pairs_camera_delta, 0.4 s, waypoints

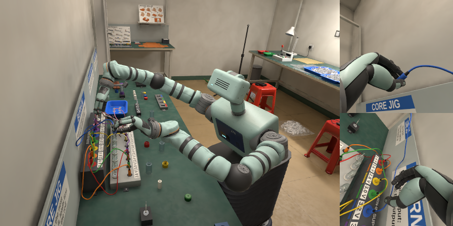R -318 -7 1064, -23 88 42, -19 38 -90, 29, tips 13 19 105, 20 61 105, 5 60 105. L -182 55 779, -95 30 -9, 11 60 79, 7, tips 12 -29 104, 19 -48 105, 5 -49 105. Base. Camera 747, 5 -89 -45

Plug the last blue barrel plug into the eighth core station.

R: position x=+58 y=-7 z=-49 rotation rx=-8.0 ry=+24.9 rz=-4.7 grip=+1 thumb thumb_x=+0 thumb_y=-1 thumb_z=+0 index index_x=+0 index_y=+0 index_z=+0 middle middle_x=+0 middle_y=+0 middle_z=+0 | L: position x=+7 y=-3 z=+12 grip=-7 thumb thumb_x=+3 thumb_y=-16 thumb_z=-6 index index_x=-1 index_y=+10 index_z=-4 middle middle_x=+0 middle_y=+7 middle_z=-3
